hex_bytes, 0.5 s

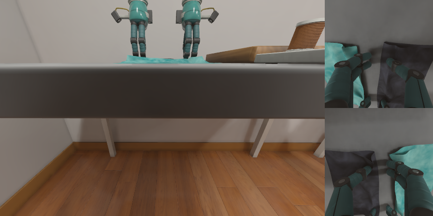R 89 -15 423, 0 100 -3, 0 -3 -100, 34, tips 0 -26 146, 12 25 147, -12 25 147. L -73 -16 424, 0 100 -4, -1 4 100, 33, tips 0 26 145, 12 -25 146, -12 -25 147. Base. Head 0 23. Camera 3, 0 39 92, 100 0 0

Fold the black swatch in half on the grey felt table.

8017E07FD800800800BB18008008008008008008008008007FE821820800800800BA4800800800800800800800800800800800800800800
